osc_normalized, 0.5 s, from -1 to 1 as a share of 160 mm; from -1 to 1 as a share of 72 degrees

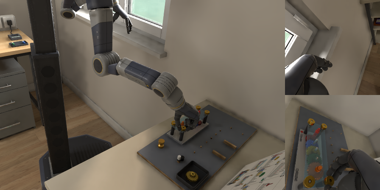R 323 -568 90, 0 1 -100, 99 -15 0, 15, tips 15 32 124, 23 62 125, 6 61 124, -10 40 63, -21 40 56. L 314 176 253, -16 6 -98, -93 34 17, 96, tips 15 12 123, 21 -106 124, 4 -106 125, -13 -107 122, -28 -104 102. Base. Camera -162 -1142 671, 39 76 -53, 91 -41 8

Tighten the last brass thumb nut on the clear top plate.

[0.008, -0.008, 0.014, -0.001, -0.001, -0.709, 0.99, 0.000, 0.000, 0.000, 0.000, 0.000, 0.000, 0.001, -0.009, -0.003, 0.002, 0.004, -0.029, 0.000, 0.002, -0.017, 0.000, 0.004, -0.001, 0.000, 0.000, 0.000, -1.00, 0.000, 0.000, 0.000, 0.000, 0.000, 0.000, 0.000, 0.000, 0.000, 0.000, 0.000, 0.000, 0.000, 0.000, 0.000, 0.000, 0.000, 0.000]
